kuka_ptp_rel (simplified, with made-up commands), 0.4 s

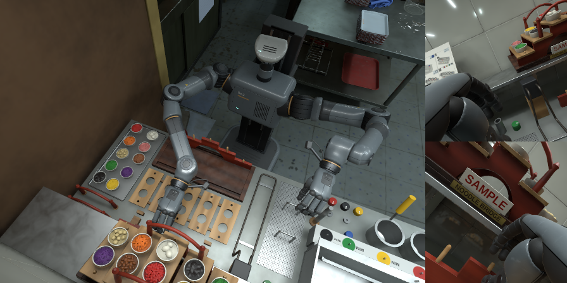R joints 96 42 -92 74 23 -42 93, 822 -20 926, 64 8 -77, 76 7 64, 32, tips 16 22 124, 26 71 125, 6 71 124, -15 71 121. L joints 125 118 -100 108 -87 50 -145, 552 346 1021, 44 -19 -88, -89 -21 -41, 36, tips 17 -20 124, 26 -73 125, 6 -73 125, -15 -73 121. Torso joints 388. Base. Camera 980 220 1869, -49 -25 -84, -49 87 3

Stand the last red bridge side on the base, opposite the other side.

R: PTP_REL {A1 -0.77, A2 -0.58, A3 0.09, A4 -1.33, A5 -1.71, A6 1.24, A7 0.61}
R: GRIP(32.0)
L: PTP_REL {A1 -0.01, A2 -0.08, A3 -0.04, A4 -0.06, A5 0.00, A6 -0.03, A7 0.01}
L: GRIP(36.3)
